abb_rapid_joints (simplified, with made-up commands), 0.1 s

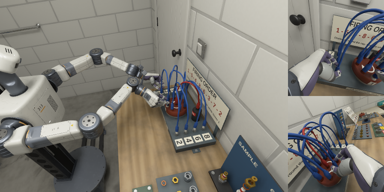R joints 83 -9 -82 50 14 -90 154, 774 46 961, 82 17 -55, 22 -97 2, 8, tips 17 31 124, 15 63 126, 6 45 63, -10 43 56, -22 42 51. L joints 92 45 -98 85 48 -37 112, 758 200 934, 43 -60 -68, -84 -54 -5, 8, tips 17 -30 124, 16 -62 125, 7 -46 63, -10 -43 56, -22 -41 51. Torso joints 576. Base. Camera 682 -582 1580, -4 74 -67, 99 -3 -10
T_ROB_R: MoveAbsJ [83.3,-9.1,-81.7,50.4,14.0,-89.7,154.0], v10, fine, tool0;
T_ROB_R: g_MoveTo 8.3;
T_ROB_R: Set_thumb [16.6,31.0,124.0];
T_ROB_R: Set_index [15.4,63.5,126.0];
T_ROB_R: Set_middle [6.4,45.0,62.9];
T_ROB_R: Set_ring [-10.0,42.9,55.8];
T_ROB_R: Set_little [-22.2,41.5,50.7];
T_ROB_L: MoveAbsJ [92.0,45.5,-97.6,84.7,47.8,-36.8,112.0], v10, fine, tool0;
T_ROB_L: g_MoveTo 8.5;
T_ROB_L: Set_thumb [16.8,-30.1,123.5];
T_ROB_L: Set_index [15.9,-61.6,125.3];
T_ROB_L: Set_middle [6.9,-45.6,63.3];
T_ROB_L: Set_ring [-10.3,-42.9,55.8];
T_ROB_L: Set_little [-22.0,-41.4,51.0];
Set_torso [576.3];
Set_base [0.0,0.0,0.0];

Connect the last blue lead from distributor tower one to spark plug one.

T_ROB_R: MoveAbsJ [83.3,-5.7,-82.1,57.6,14.5,-93.0,154.9], v300, fine, tool0;
T_ROB_R: g_MoveTo 15.6;
T_ROB_R: Set_thumb [15.8,25.7,124.0];
T_ROB_R: Set_index [15.4,67.5,125.0];
T_ROB_R: Set_middle [6.4,42.0,68.9];
T_ROB_R: Set_ring [-10.0,40.9,62.8];
T_ROB_R: Set_little [-21.2,39.5,56.7];
T_ROB_L: MoveAbsJ [92.3,47.6,-97.3,87.4,46.8,-38.2,113.2], v150, fine, tool0;
T_ROB_L: g_MoveTo 14.6;
T_ROB_L: Set_thumb [15.8,-26.1,124.5];
T_ROB_L: Set_index [14.9,-66.6,125.3];
T_ROB_L: Set_middle [5.9,-43.6,71.3];
T_ROB_L: Set_ring [-10.3,-41.0,62.8];
T_ROB_L: Set_little [-22.0,-40.6,54.8];
Set_torso [579.0];
